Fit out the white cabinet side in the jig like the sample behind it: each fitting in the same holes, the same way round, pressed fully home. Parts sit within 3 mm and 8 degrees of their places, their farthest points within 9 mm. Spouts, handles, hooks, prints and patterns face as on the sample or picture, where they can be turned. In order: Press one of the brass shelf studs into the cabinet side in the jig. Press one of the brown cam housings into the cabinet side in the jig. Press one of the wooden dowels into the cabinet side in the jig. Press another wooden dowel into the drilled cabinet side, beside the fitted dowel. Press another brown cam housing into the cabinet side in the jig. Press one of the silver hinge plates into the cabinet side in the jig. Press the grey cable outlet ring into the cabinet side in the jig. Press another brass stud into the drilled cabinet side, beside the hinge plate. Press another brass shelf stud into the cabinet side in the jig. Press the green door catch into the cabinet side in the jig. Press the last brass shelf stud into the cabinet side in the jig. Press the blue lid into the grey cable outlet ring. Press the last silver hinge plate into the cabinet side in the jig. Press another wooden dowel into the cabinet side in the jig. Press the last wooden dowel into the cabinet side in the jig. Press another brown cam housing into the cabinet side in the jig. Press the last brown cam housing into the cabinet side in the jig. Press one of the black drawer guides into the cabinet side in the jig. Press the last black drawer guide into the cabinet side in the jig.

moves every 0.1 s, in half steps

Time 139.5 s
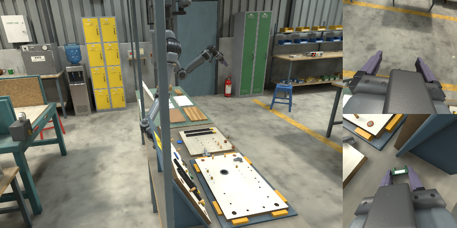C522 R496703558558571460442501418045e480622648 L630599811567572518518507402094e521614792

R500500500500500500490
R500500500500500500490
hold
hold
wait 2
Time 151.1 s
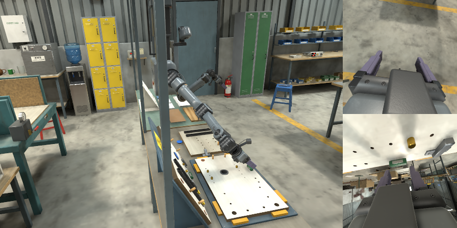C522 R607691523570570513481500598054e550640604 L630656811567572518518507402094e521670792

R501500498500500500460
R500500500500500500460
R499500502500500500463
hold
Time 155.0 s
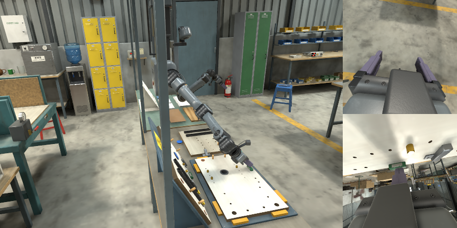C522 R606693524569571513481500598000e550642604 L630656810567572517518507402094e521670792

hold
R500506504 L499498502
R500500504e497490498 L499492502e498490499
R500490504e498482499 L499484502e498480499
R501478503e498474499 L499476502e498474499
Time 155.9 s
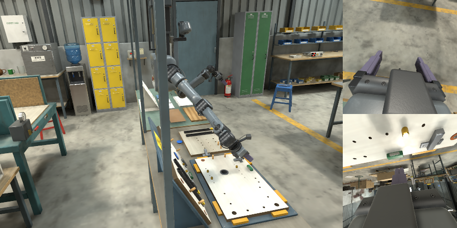C522 R606685524569571514481499598000e549631604 L630646811567572518518507402094e521660792

R500452500e502458501 L500452500e503456502
R500456500e500456500 L502454501e502458501
R499460502e500458500 L500458500e500458500
R500460500e500458500 L500460500e498460499
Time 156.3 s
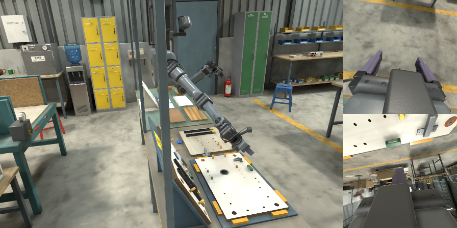C522 R606673524569571514481499598000e550622605 L630634811567572518518507402094e522650792

R500460500e500458500 L500460500e498460499
R500458500e500458500 L500460500e500460500
R500460500e498460499 L500462500e500460500
R500458500e498460499 L500460500e500460500
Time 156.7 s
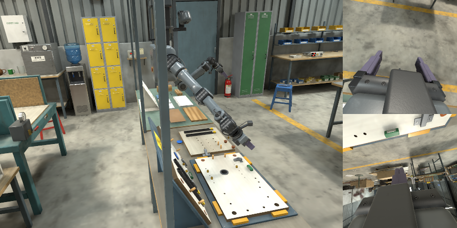C522 R606665524569571514481499598000e550613605 L630627811567572518518507402094e522641792

R500460500e500458500 L500460500e500460500
R500462500e500458500 L500462500e498460499
R500460500e500458500 L500460500e500460500
R500460500e498460499 L500460500e500460500
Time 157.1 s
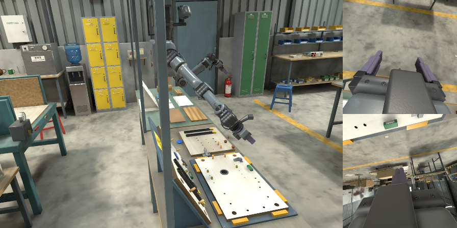C522 R606656524569571514481499598000e550604605 L630618811567572518518507402094e522632792

R502458501e500460500 L500458500e500458500
R500462500e500458500 L500460500e500458500
R500460500e500458500 L500458500e500460500
R500460500e498460499 L500460500e498460499
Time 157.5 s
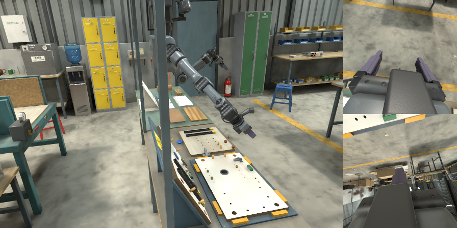C522 R606646524569571514481499598000e550595605 L630607811567572518518507402094e522623792

R500460500e498458499 L500460500e498460499
R500458500e500458500 L500458500e500458500
R500456500e500458500 L500458500e502458501
R500460500e500458500 L500460500e500460500
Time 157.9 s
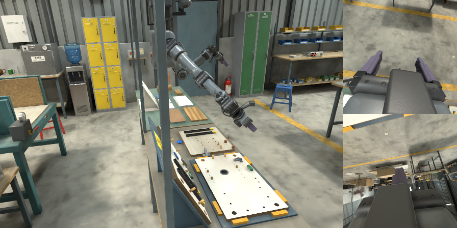C522 R606636524569571514481499598000e550585605 L630598811567572517518507402094e522614792

R500462500e500460500 L500460500e500460500
R500460500e500460500 L500460500e500460500
R500460500e500460500 L500460500e500460500
R500460500e500460500 L500462500e500460500
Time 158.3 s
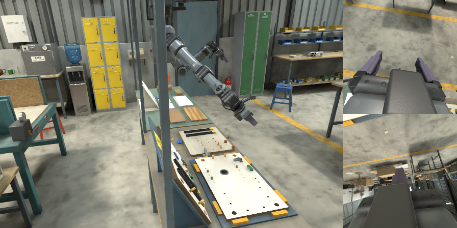C522 R606627524569571514481499598000e550576605 L630589811567572518518507402094e522605792

R500460500e500460500 L500462500e500460500
R500464500e498460499 L500464500e498460499
R500470500e497460498 L500468500e494462499
R499478502e497468498 L500478500e494470499
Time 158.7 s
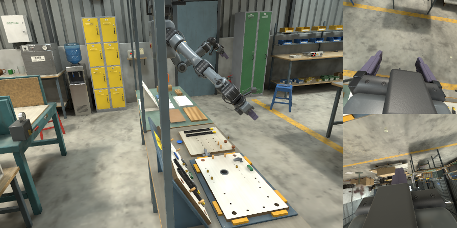C522 R606619524569571514481499598000e549567604 L630581811567572518518507402094e521596792

R500486500e498482499 L500486500e497484498
Le500496500
hold
hold
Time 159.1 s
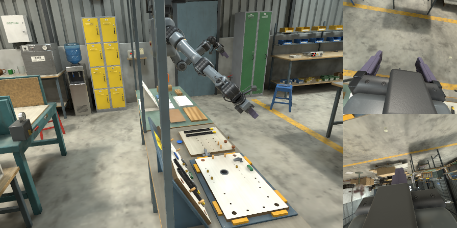C522 R606618524569571514481499598000e549565604 L630580811567572518518507402094e521594792

R500498500
hold
R499500502500500500519
R498508515501500503500
R499520532500500507500
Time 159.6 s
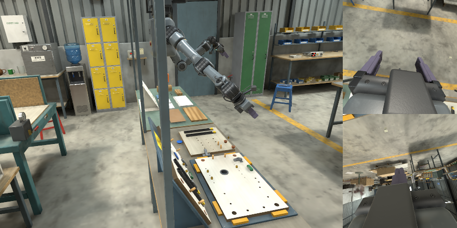C522 R606618525569571514481499598000e550566606 L630579811567572518518507402094e521594792

R498536557499498513500
R496548577499498518500
R495554586499498521500
R494556587499498521500
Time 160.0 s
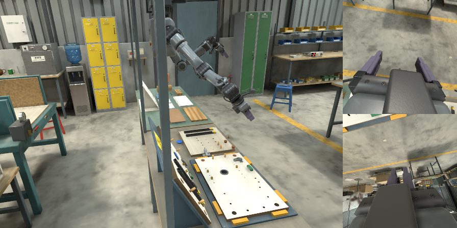C522 R605628541559580514480498598019e552577621 L630579811567572518518507402094e521594792

R494556587498500520500
R496556588498500520500
R496554588498498520500
R494554587498498520500
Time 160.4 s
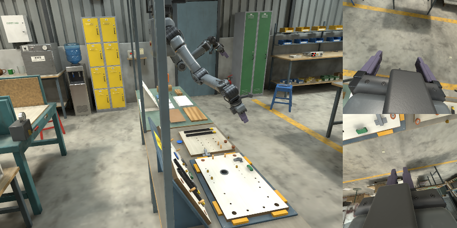C522 R604640560546588512480497598019e547588638 L630579811567572518518507402094e521594792

R494554587498498520500
R494554587496498519500
R494554587496500519500
R494554587496500519500
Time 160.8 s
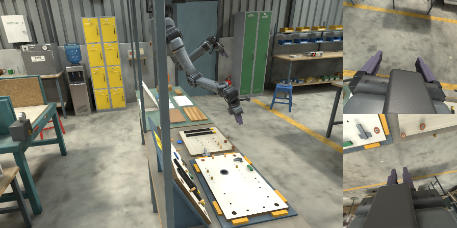C522 R603652580532594510480497598019e538596651 L630579811567572518518507402094e521594792

R496554588497500517500
R495554586497500517500
R495552586496500519500
R495552586494500517500e456514515
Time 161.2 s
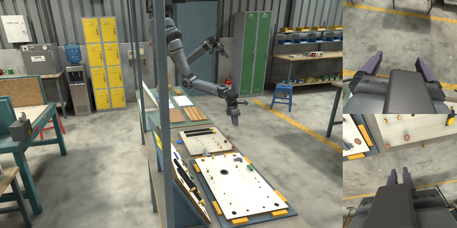C522 R602663597521598507480497598019e528600658 L630579811567572518518507402094e521594792

R494552587495500516500e461510514
R494554587495500516500e472506511
R497554587495500516500e484504507
R494554583495502516500
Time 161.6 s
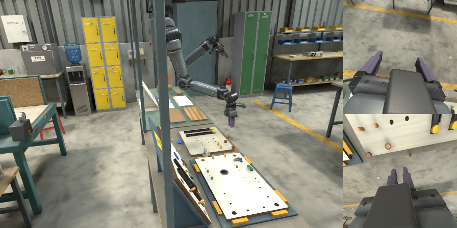C522 R601675616508600503481499598019e521602660 L630579811567572518518507402094e521594792

R496566565496502511500
R499578544498500508500
R501568522
R500550507
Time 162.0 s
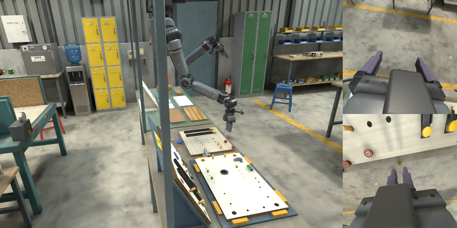C522 R600692629500600500481500598019e526601662 L630579811567572518518507402094e521594792

R499528502
hold
hold
hold
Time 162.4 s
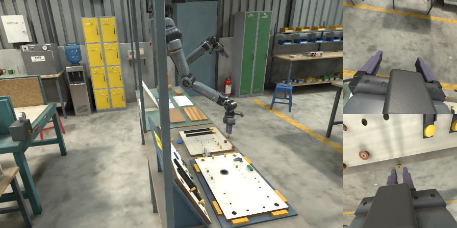C522 R600695629500600500481500598019e527600662 L630579811567572518518507402094e521594792

hold
hold
R501514498
R500530496
R500534496
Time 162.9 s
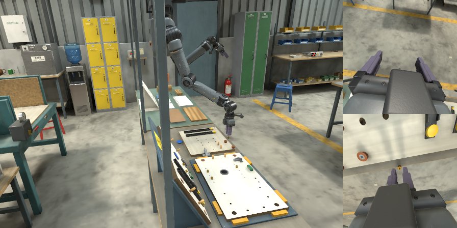C522 R600697629500600500481500598019e529600661 L630579811567572518518507402094e521594792

R501530498
R500518500
hold
R500500500
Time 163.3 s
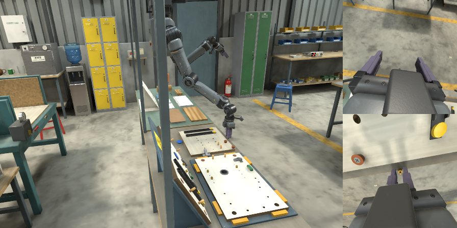C522 R600703629500600500481500598019e532599660 L630579811567572518518507402094e521594792

R502500501500500500481
hold
hold
hold
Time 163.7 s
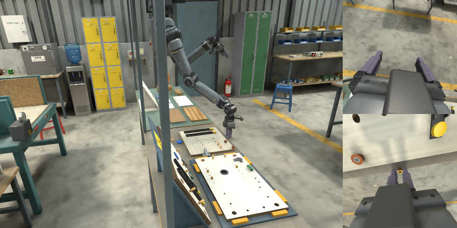C522 R600703629500600500481500598011e532599660 L630579811567572518518507402094e521594792

hold
hold
hold
hold
R498480499
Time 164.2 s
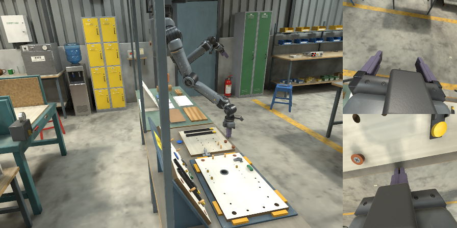C522 R600702629500600500481500598004e532599660 L630579811567572518518507402094e521594792

R498456499
R500428500e457514509
R501406498
R501396498499500502500
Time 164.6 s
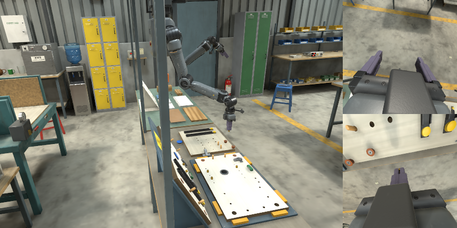C522 R600688629501600500481500598004e524601662 L630579811567572518518507402094e521594792

R504396500498500499500
R512416500495506490500
R518438497488514481500
R521450496484520476500
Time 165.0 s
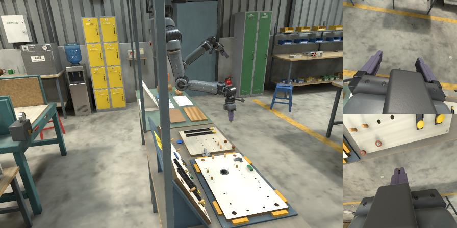C522 R603667628510599493489508599004e516603660 L630579811567572518518507402094e521594792

R525450497483518474500
R525448501480510474500e466504498
R523444505476500474500e462506486
R519444507473494475500e461506479
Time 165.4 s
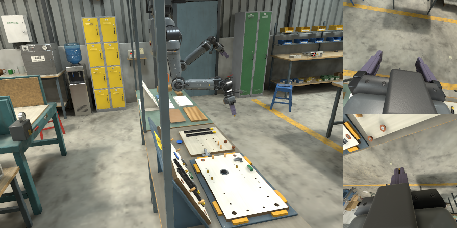C522 R608655629530593477497525597004e509604659 L630580811567572518518507402094e521594792

R517444515474490477500e467504473
R514446520475482483500e471500466
R509452524475476487500e476498462
R505454526476474490500e481498463
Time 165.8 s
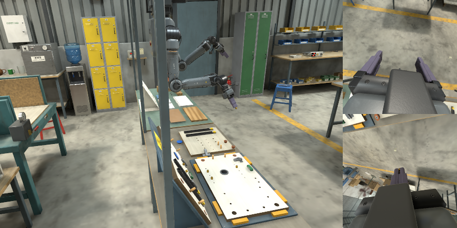C522 R610644634545582465488544589004e503604652 L630579811567572518518507402094e521594792

R503456530477474491500e484498465
R501460529478472494500e487498467
R500464531480468498500e488496469
R499464532482468499500e488496469
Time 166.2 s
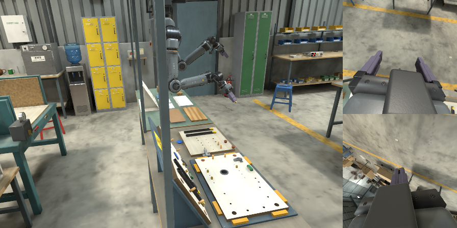C522 R611636639555575464473557578004e500604644 L630579811567572518518507402094e521594792

R498466534482468499500e488494469
R495468535482468499500e487494471
R494468536483466497500e484494472 L499500497501500498460
R494470536485466498500e481494470 L490502482500500493460
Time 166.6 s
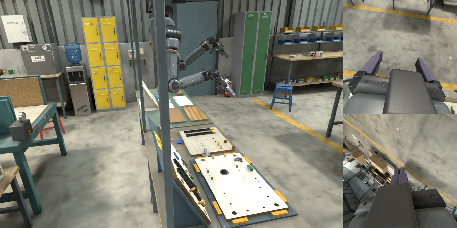C522 R610628648566569471455568558004e497602638 L630579810568571518518507402094e521594792

R494472536487466499500e480490467 L478504463501502487460
R493474538487466499500e481488465 L465506442503504476500
R491476539488464497500e478488466 L455508424502506469460
R489476538488464497500e478488466 L447510414503512467460
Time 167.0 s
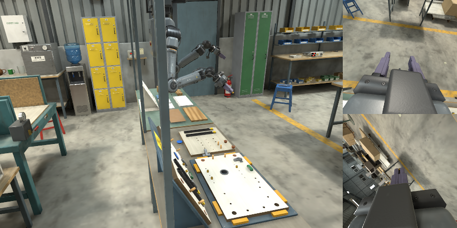C522 R608623656572566481444573540004e493600631 L623581799579559517517505402053e506600795

R491474539489464498500e483486466 L446508411505518468500e395518523
R491474541489464498500e480484467 L448506415505524473500e400514496
R491476539491464495500e475482468 L450508421505528477500e405510487
R489478542494464494500 L453506430505532480500e415504498
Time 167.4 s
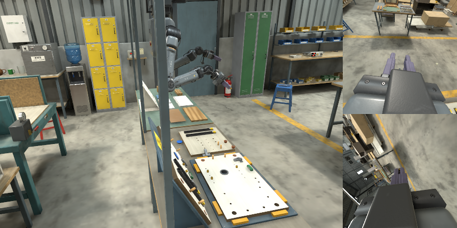C522 R606617664577564496438576517004e489597623 L611582780591541504501507400027e484603797

R488478544496464495500 L458506437505534484500
R489476542496464495500 L461506444503536488500
R489478542494462494500 L462506447502538489500
R486480543494462494500 L463506450501538491500
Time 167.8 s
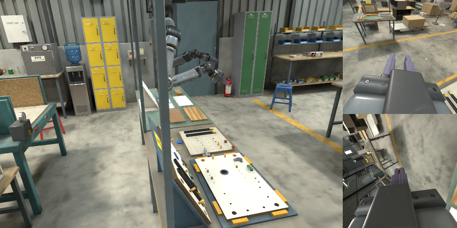C522 R603612675578560517440580493004e485593617 L601584765593530477472511405027e471601803

R486480543496464495500 L465506453500538493500
R486480543496464495500e525478459 L468504460499538495500
R486480543499462495500e530476458 L468504464498538496500
R484480542502462492500e525478462 L469504467495538497500
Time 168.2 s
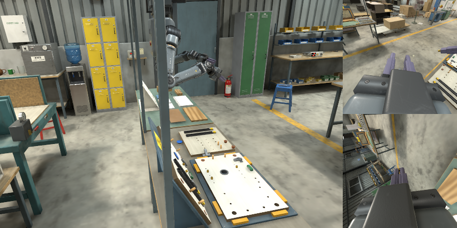C522 R600607684573557537448582476004e490589610 L593585756583526451447511416027e469595815

R481480542503464490500e522480467 L470504468495538497500
R482480545503464490500 L471502471495536497500
R483480544506464490500 L473500472492536498500
R481480542506464490500 L473502475489536498500
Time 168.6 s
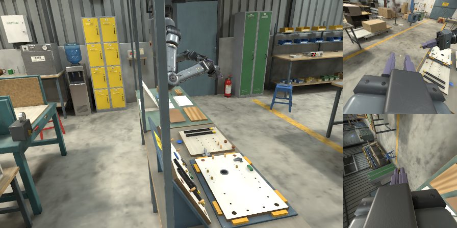C522 R595603694564550558462586466004e495585603 L587585750567521429426508433027e472591824

R481480542503464490500 L472502476488536500500
R481480542503464490500 L472500476488536500500
R480482541505464491500 L471498478488536500500
R480482541508464491500 L472498481486536501500
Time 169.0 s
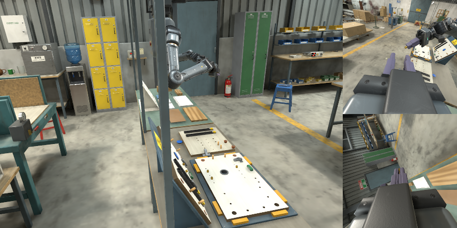C522 R591599703549544575479590461004e502583600 L580585744545513412411503455027e478589829

R480480541511466490500 L475498483485534502500
R480480541513468489500 L475498483485534502500
R478478540516468489500 L474498485485532502500
R477478542518468490500 L478500489487526502500
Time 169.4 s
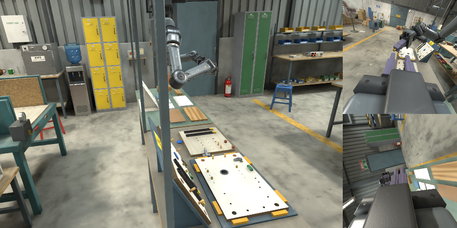C522 R586594712532532589496595468004e508583601 L575585741522503402402498478027e486587830

R478480540520468491500 L486500492493518500500
R476480539520468491500 L493500496496510500500
R476480539518470490500
R476480539518470490500
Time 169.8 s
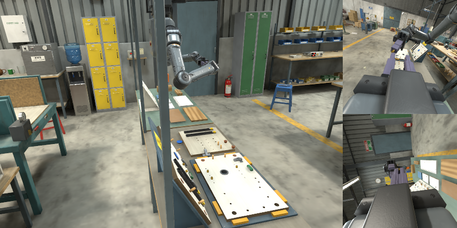C522 R582590720514518597508598481004e514586606 L573585740515500401401497485027e490587830

R476480539518468490500
R477480538518468490500
R477482535517472491500
R482484526513478494500
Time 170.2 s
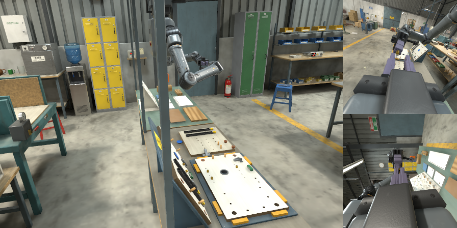C522 R576586729490503599518598499004e524588612 L573585740516500401401497484027e490587830

R487490518509484496500
R495494509505490499500
R498498503
R500500500
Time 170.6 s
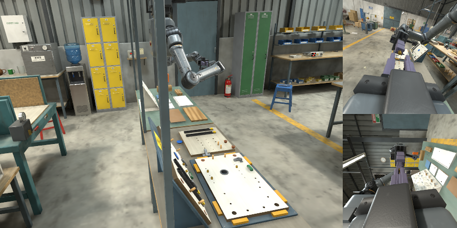C522 R575584731484500599519598503004e528588615 L573585740516500401401497484027e490587830

hold
hold
hold
L503498483502498501500
L505496468
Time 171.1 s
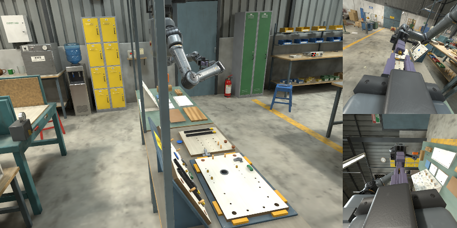C522 R575584731484500599519598503004e527588614 L574585740516500401401497484027e490588829

L507496462
L506498466
L505500480
hold
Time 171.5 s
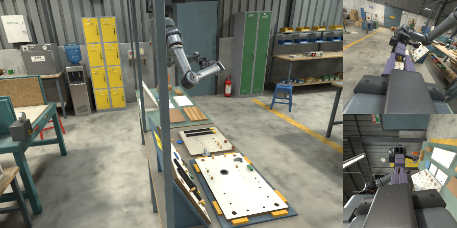C522 R575584731484500599519598503004e527588614 L575584732516500401401497484027e492590826

L500500500
L499500502500500500473
hold
L500500500
hold
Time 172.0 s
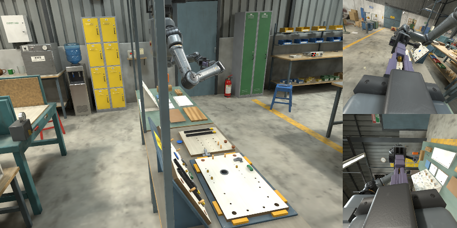C522 R575584731484500599519598503004e527588614 L575584732516500401401497484013e492590826

hold
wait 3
R500500500500500500520
hold
hold
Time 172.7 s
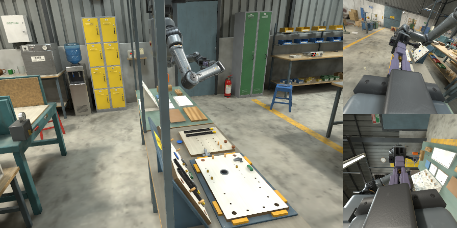C522 R575584731484500599519598503016e527588614 L575584732516500401401497484010e492590826

hold
hold
hold
R501500491
R505500477
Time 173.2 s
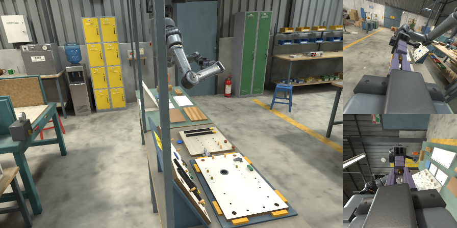C522 R575584730484500599519598503024e527588614 L575584732516500401401497484010e492590826

R508500456
R510500433
R509500431
R509500447
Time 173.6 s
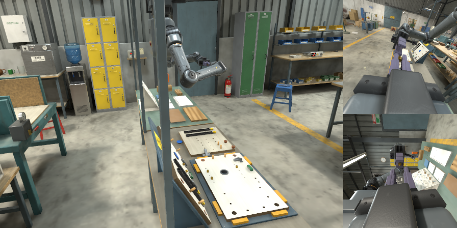C522 R577584718484500599519598503024e525583606 L575584732516500401401497484010e492590826

R506500471 L499494506
R503500488 L496486514
L496474526
L494462536
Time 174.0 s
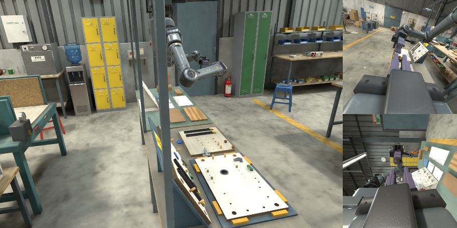C522 R578585714484500599519598503024e524582604 L574582734516501401401497483010e491589828

R499500502 L493460538
L495470532
L498482520
L499492506
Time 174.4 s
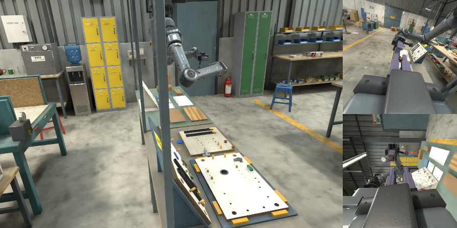C522 R578585714484500599519598503024e524582604 L573574742516501401401497483010e490586832

hold
hold
hold
E505500
E518498
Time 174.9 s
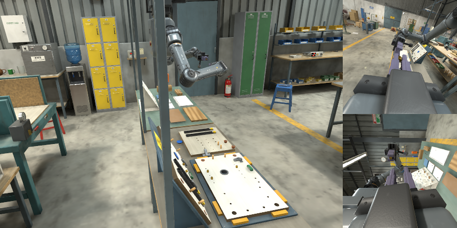C522 R578585714484500599519598503024e524582604 L573574742516500401401497484010e490586832

E538496
E561492
E585489
E608486
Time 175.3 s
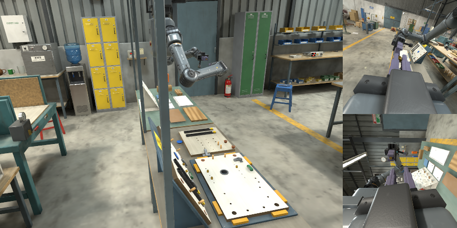C522 R578585714484500599519598503024e524582604 L573574742516500401401497484010e490586832

E629484
E646482
E660480
R500500500499500498500 E670479
